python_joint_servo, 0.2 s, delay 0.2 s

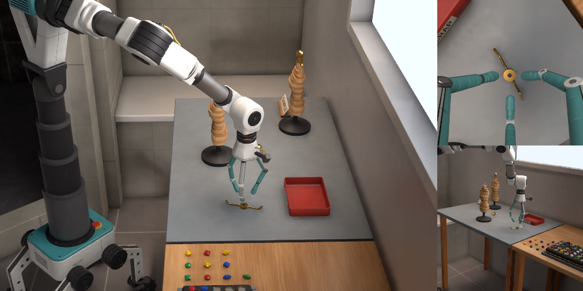R joints 51 103 -97 94 97 -45 -162, 200 -741 59, 0 1 -100, -86 51 1, 42, tips 0 -27 200, 23 14 199, -23 14 199. Torso joints 482. Base. Camera -1046 -1783 1285, 62 57 -54, 68 -73 0
arm.servo_j([0.894, 1.802, -1.691, 1.644, 1.700, -0.784, -2.829])
arm.gripper.move(0.042)
arm.move_thumb(0.000, -0.027, 0.200)
arm.move_index(0.023, 0.014, 0.199)
arm.move_middle(-0.023, 0.014, 0.199)
torso.move(0.482)
base.move(0.000, 0.000, 0.000)

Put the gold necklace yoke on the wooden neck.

arm.servo_j([0.888, 1.792, -1.699, 1.637, 1.695, -0.766, -2.822])
arm.move_index(0.024, 0.014, 0.199)
